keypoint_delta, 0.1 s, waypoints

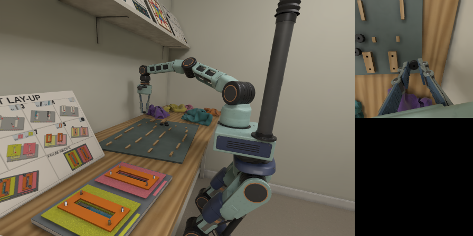R -224 273 1266, -1 100 0, -100 -1 -1, 23. Base. Camera 359, 2 24 97, 100 -6 0

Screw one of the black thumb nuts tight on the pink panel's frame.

R500489448495500505506500493 B500500500
